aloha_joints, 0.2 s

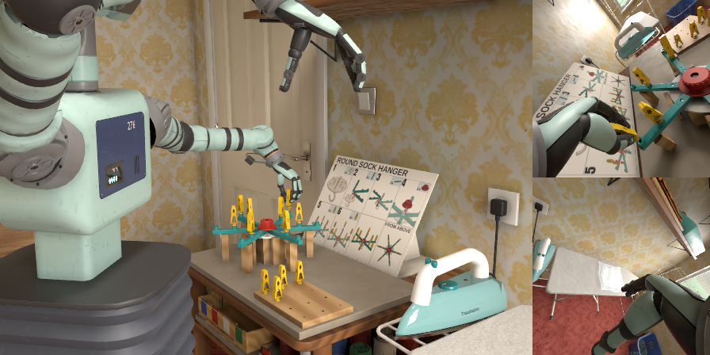R joints 121 69 -79 107 -118 102 -146, 453 -147 538, 0 0 -100, 100 0 0, 81, tips 13 -10 103, 18 89 104, 3 90 105. L joints -20 72 25 61 132 -80 -46, 263 698 163, 0 0 -100, -95 32 0, 7, tips 13 -30 104, 19 -50 105, 4 -49 105. Torso joints 335. Base. Camera 534 -905 567, -20 96 -20, 98 20 -3
[-0.355, 1.254, 0.436, 1.060, 2.311, -1.402, -0.802, 0.08, 0.013, -0.030, 0.104, 0.019, -0.050, 0.105, 0.004, -0.049, 0.105, 2.117, 1.207, -1.375, 1.865, -2.066, 1.777, -2.554, 1.00, 0.013, -0.010, 0.103, 0.018, 0.089, 0.104, 0.003, 0.090, 0.105, 0.335, 0.000, 0.000, 0.000]

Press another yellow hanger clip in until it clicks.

[-0.333, 1.242, 0.423, 1.038, 2.307, -1.412, -0.826, 0.00, 0.015, -0.046, 0.098, 0.017, -0.039, 0.101, 0.004, -0.042, 0.102, 2.117, 1.207, -1.375, 1.866, -2.065, 1.777, -2.554, 1.00, 0.013, -0.010, 0.103, 0.018, 0.089, 0.104, 0.003, 0.090, 0.105, 0.335, 0.000, 0.000, 0.000]
